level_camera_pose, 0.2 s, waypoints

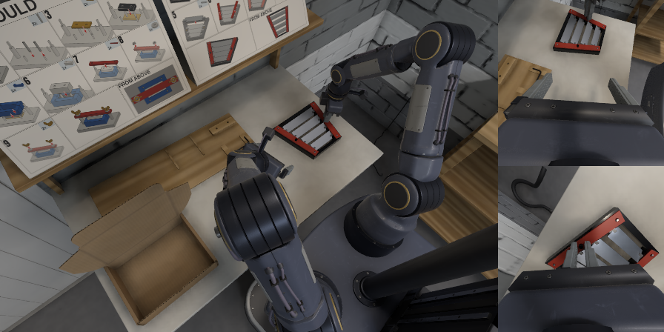R 327 896 710, 0 100 0, -12 0 -99, 14. L 106 778 459, 44 71 55, 78 0 -62, 110. Base. Camera 1755, 4 88 48, 100 -4 0
R582724427500600500488500401014 L526694365544571555578500438110 B500500500

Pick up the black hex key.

R579719426500600500489500401014
